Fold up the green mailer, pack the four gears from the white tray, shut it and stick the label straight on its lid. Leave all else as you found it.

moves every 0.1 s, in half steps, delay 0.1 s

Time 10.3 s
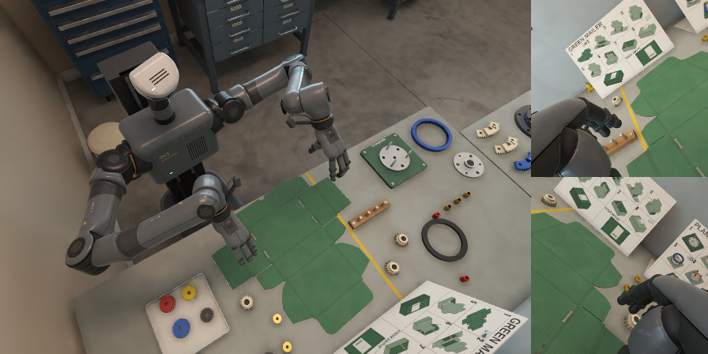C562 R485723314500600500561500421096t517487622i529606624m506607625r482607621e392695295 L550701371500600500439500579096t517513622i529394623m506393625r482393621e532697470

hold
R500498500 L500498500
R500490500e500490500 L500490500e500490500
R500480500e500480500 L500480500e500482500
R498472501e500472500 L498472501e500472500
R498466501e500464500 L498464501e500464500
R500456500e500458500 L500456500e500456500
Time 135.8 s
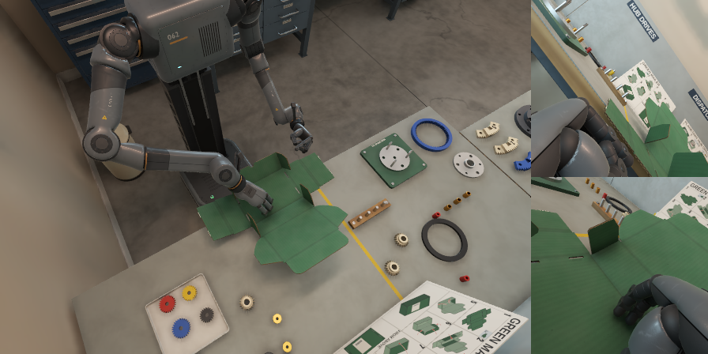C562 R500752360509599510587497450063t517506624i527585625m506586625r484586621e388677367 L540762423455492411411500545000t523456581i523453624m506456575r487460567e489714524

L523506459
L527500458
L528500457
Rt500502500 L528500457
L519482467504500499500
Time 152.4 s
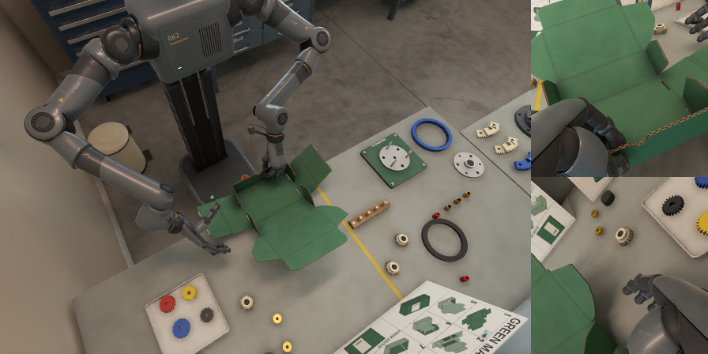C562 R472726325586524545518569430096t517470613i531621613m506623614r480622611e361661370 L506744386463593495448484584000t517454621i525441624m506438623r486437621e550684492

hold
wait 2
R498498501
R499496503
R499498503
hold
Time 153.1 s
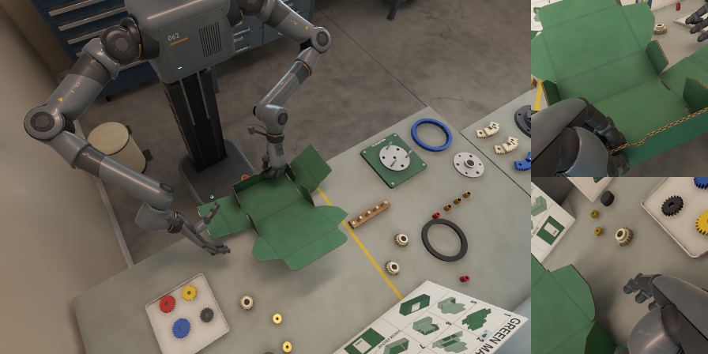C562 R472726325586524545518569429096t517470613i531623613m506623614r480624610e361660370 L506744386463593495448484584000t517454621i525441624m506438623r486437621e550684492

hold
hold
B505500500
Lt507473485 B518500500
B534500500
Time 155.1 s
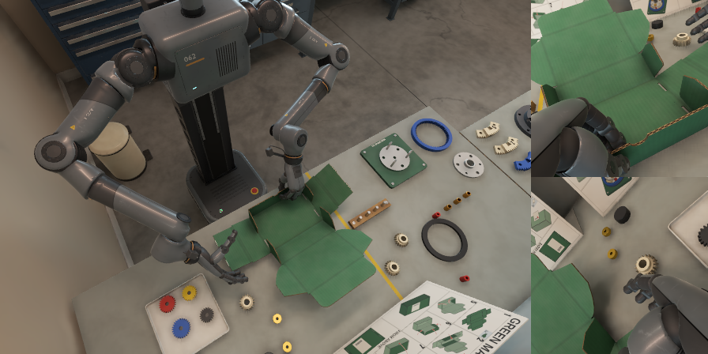C562 R487726303586524545518569429096t517470613i531623613m506623614r480624610e376660348 L521744364463593494448485584000t517454621i525441624m506439623r486439620e565684470

R559520486527492503500
R573522485532490500500
R568522489530490501500
R565516496527492503500
R559512503520494503500
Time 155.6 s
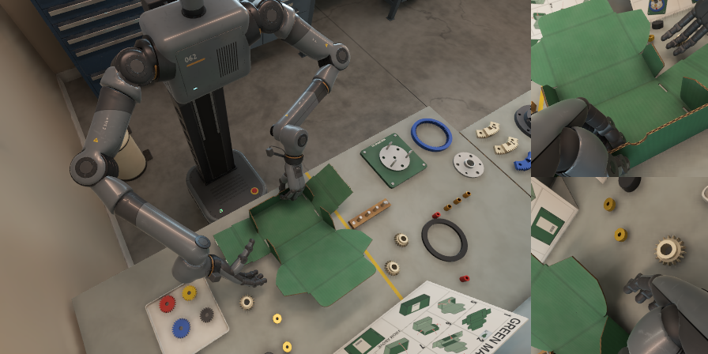C562 R502731300582513557522583450096t517470613i531623613m506623614r480624610e392671344 L521743364463593494448485584000t517454621i525441624m506439623r486439620e565684470

R551510510511496502500
R545508517
R539504519
R534502521
R529502521 Lt506471483i498520491r500503499
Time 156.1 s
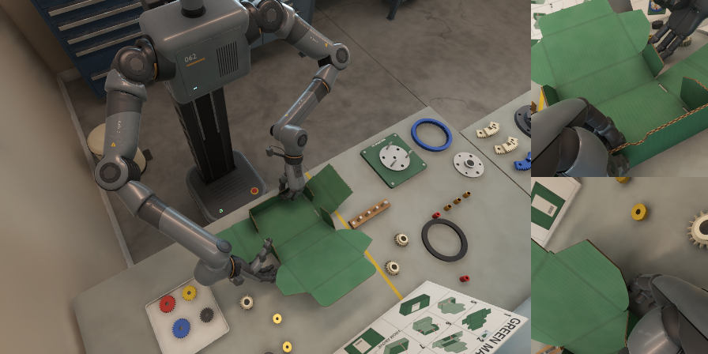C562 R515732304580509559523587457096t517470613i531623613m506623614r480624610e406675343 L521743364463593494448485584000t517454621i525440624m506439623r486439620e565684470

R523502521497502499500e503494497
R506496528488500492500
R486492537477500485500
R477494541471500481500
R477496541471500479500
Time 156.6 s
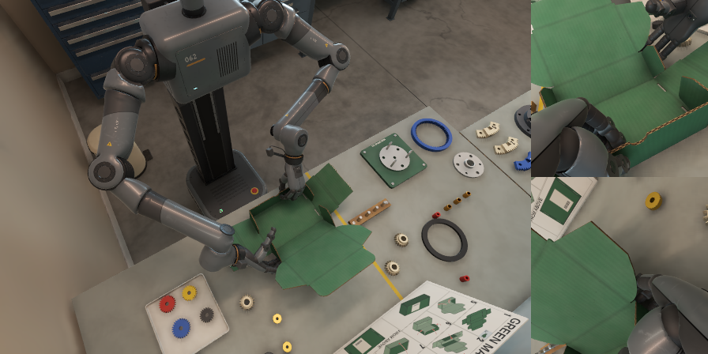C562 R517732312581510558528580447096t517470613i531623613m506623614r480624610e402674343 L521743364463593494448485584000t517454621i525440624m506439623r486439620e565684470

R479502536471500479500
R482506532471500481500
R484508532471498481500r500499500
R484510532471498481500
R486510531471498481500i500499500
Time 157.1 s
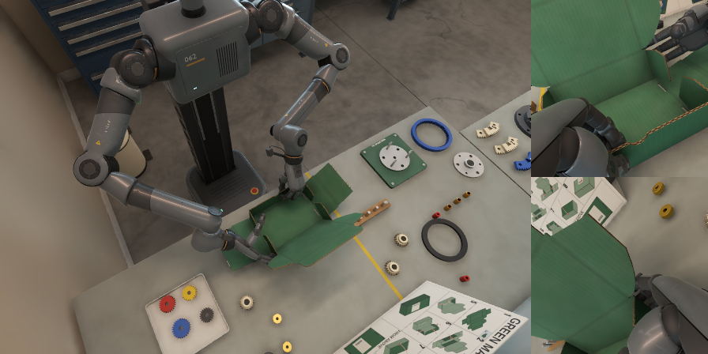C562 R512733320583511555541555427096t517470613i531623612m506623614r480624610e389678349 L521743364463593494448485584000t517454621i525440624m506439623r486439620e565684470

R489512532473500480500
R489512532473500480500r500498501
R489512532473498480500
R489510532471498479500i500499501
R489512532473498480500r500496502
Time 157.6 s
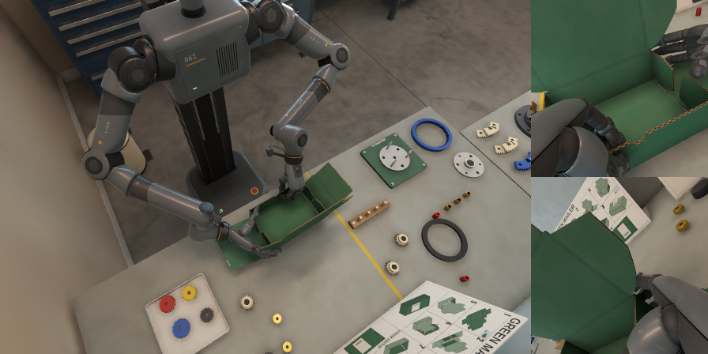C562 R508735327585512552548526416096t517470613i531623612m506623614r480626609e382694363 L521743364463593494448485584000t517454621i525441624m506439623r486439620e565684470

R493516522482498488500
R499520513491498493500r501495503 L499502498
R504522509496498495500r501494504
R506522510498498494500 Lt507471482
R506520510
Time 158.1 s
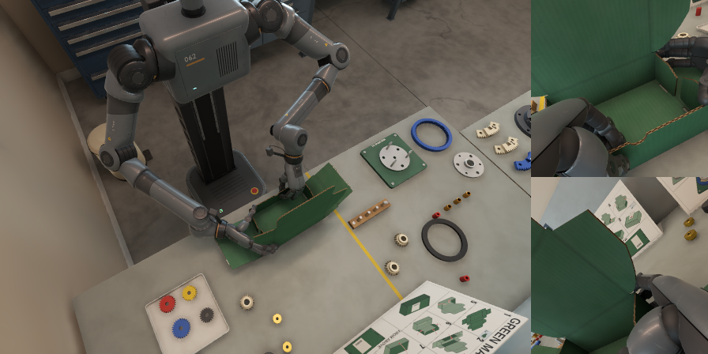C562 R506739330586511549549509413096t520469613i531623612m506623614r480624610e385706378 L521743364464593494448485584000t517454621i525441624m506439623r486439620e565684470

R509520512i500498501
R511520513t492500499
R512518515500498500500r500496502 Lt506473485i499518493m500506498
R510516515t490500499 Lt505480490i499514495m500503499r500501500
Rt489501500i500498502 Lt504487494i499509497m500502499
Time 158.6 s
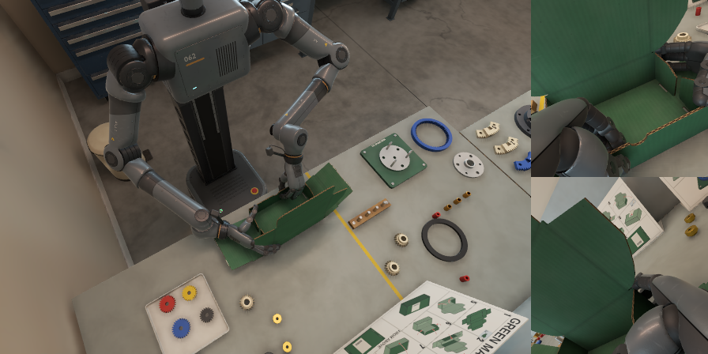C562 R508741330586510550549509413096t525468612i531623612m506623614r480623611e387708379 L521744365464593494448485584000t518455621i525441624m506440623r486439620e565684470

Rt488502500 Lt501495498i500503499m500501500
Rt486502500 Lt500499500i500499500m500499500r500499500
R505514513497498499500t485502501 Lt500500499i500498500r500498500
Rt484503501 Lt500498499i500499500r500499500
Rt483504501 Lt501498499i500499500m500499500r500499500
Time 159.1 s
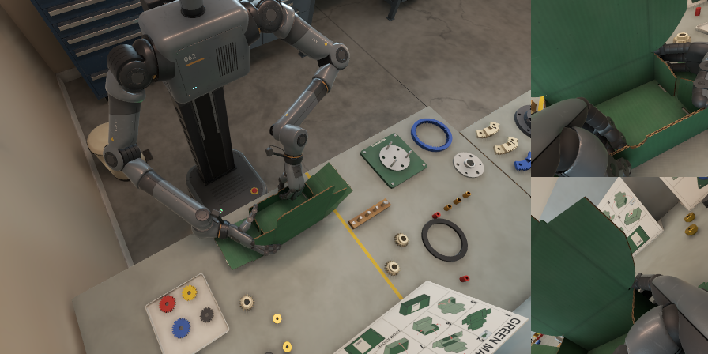C562 R508741330586510550549510413096t524467611i531624612m506623614r480623610e387708379 L521744364463593494448485584003t517458622i525440624m506439623r486438620e565684470

Rt482505501i499496502 Lt501500499i500497500m500497500r500497500
Rt481506501 Li500499500m500499500r500499500
Rt480506501 Li500501500m500501500r500501500
Rt479507501i499496502 Lm500503500r500503500
Rt479507502 Lt501501499i500499500m500501500r500500499
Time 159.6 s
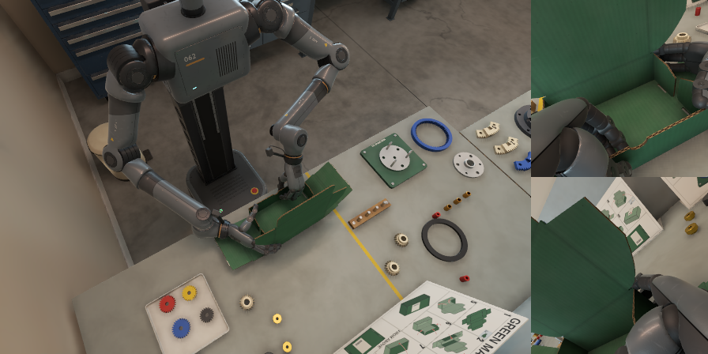C562 R508741331586510550549511414096t522467611i531623612m506623614r480623610e387707378 L521744364463593494448485584006t517461622i525439624m506438623r486437620e565684470

Rt480508502i500496502 Lt501508500i500497500m500498500r500498500
Lt501511501i500496500m500497501r500497501
Ri500497502 Lt500510501m500497501
Ri500498502 L502498499t499507501i500496500m500496501r500496501
Rt481509503 L502484499t499504501i500496500m500496500
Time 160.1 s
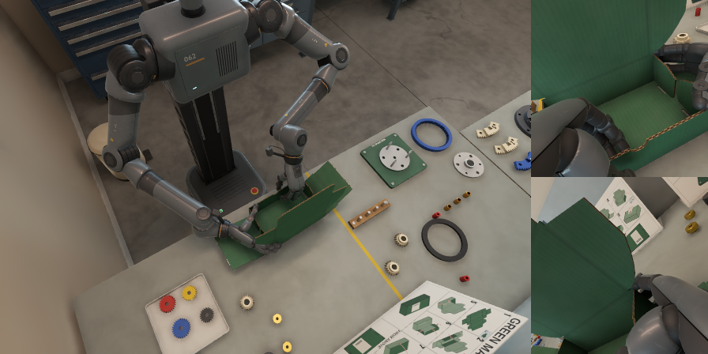C562 R508741331586510550549512414096t521467611i531622613m506623614r480623610e387707378 L521743364463593494448485584019t518471622i525436624m506436624r486435621e565684470

Rr500497502 L502468499t499503501i500496500m500496500r500496500
L504462500t500504500i500496500m500496500r500496500
Rt481509503 L510462505500502500500t500503500
L517466511495510498500t500504500i500497500m500496500r500497500
Rt481509503 L525468516489518494500i500497500r500497500
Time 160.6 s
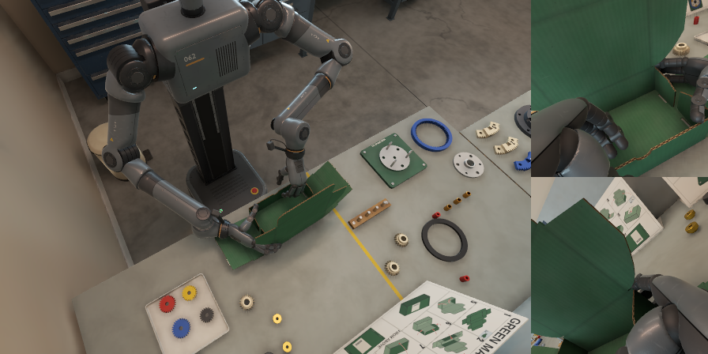C562 R508741331586510551549512414096t521467612i531623613m506623614r480623611e387707378 L522735365464593494449486585030t517477623i526430624m506430624r485429621e567680470

Rt481510502 L532472522484526493500t500503500m500497500
L538474526484530491500t500503500i500497500m500497500r500497500
Rr500497501 L541476529484530491500
L541476529482532492500t500503500i500497500m500497500r500497500
L541478529482532492500
